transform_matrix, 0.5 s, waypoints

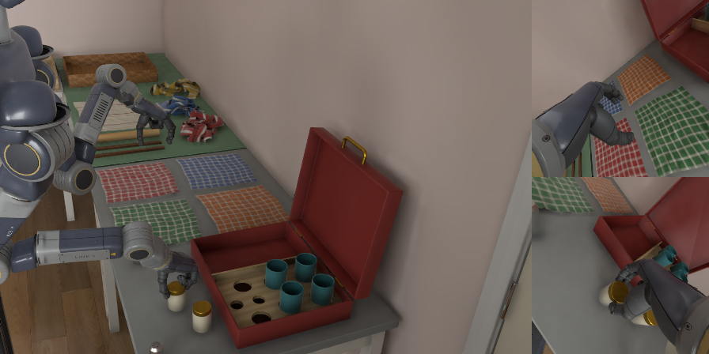R 348 -126 59, 0 0 -100, 90 43 0, 43, tips 15 17 124, 24 75 126, 6 74 126, -10 40 66, -22 39 60. L 406 328 263, 0 0 -100, -100 0 0, 69, tips 14 -5 124, 24 -88 126, 7 -89 125, -10 -40 66, -21 -39 60. Base. Camera 95 -1173 952, 37 80 -47, 92 -39 5
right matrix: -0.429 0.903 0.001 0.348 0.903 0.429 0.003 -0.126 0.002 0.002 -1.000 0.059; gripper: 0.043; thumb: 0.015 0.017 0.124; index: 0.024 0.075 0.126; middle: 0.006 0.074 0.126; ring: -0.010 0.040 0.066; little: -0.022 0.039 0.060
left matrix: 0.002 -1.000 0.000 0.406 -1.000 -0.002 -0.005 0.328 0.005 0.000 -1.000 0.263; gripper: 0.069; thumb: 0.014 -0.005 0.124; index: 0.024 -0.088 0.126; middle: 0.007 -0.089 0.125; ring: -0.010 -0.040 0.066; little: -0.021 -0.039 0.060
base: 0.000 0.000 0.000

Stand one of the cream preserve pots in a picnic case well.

right matrix: -0.429 0.903 0.000 0.348 0.903 0.429 0.003 -0.126 0.003 0.002 -1.000 0.060; gripper: 0.025; thumb: 0.016 0.028 0.123; index: 0.023 0.070 0.125; middle: 0.006 0.069 0.124; ring: -0.010 0.040 0.063; little: -0.021 0.039 0.057
left matrix: -0.004 -1.000 0.001 0.406 -1.000 0.004 -0.003 0.329 0.003 -0.001 -1.000 0.262; little: -0.021 -0.039 0.059
base: 0.001 0.000 0.000
